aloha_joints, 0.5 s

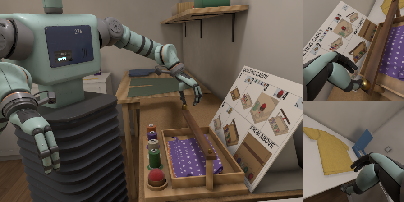R joints 2 22 8 139 42 -109 56, 396 -336 196, 25 -7 -96, 93 -26 26, 45, tips 13 10 105, 18 68 105, 3 68 105. L joints 28 61 -37 131 62 -101 100, 410 239 154, 0 -2 -100, -99 -12 1, 27, tips 12 -20 104, 17 -60 106, 4 -60 105. Torso joints 310. Base. Camera 793 -541 424, -56 78 -29, 82 57 -7
[0.497, 1.072, -0.643, 2.289, 1.086, -1.756, 1.741, 0.33, 0.012, -0.020, 0.104, 0.017, -0.060, 0.106, 0.004, -0.060, 0.105, 0.038, 0.377, 0.148, 2.435, 0.730, -1.895, 0.983, 0.56, 0.013, 0.010, 0.105, 0.018, 0.068, 0.105, 0.003, 0.068, 0.105, 0.310, 0.000, 0.000, 0.000]

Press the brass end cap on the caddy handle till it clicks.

[0.476, 1.091, -0.639, 2.364, 1.087, -1.808, 1.802, 0.39, 0.013, -0.017, 0.105, 0.017, -0.061, 0.106, 0.004, -0.062, 0.105, 0.038, 0.377, 0.152, 2.440, 0.736, -1.901, 0.984, 0.56, 0.013, 0.010, 0.105, 0.018, 0.068, 0.105, 0.003, 0.068, 0.105, 0.310, 0.000, 0.000, 0.000]
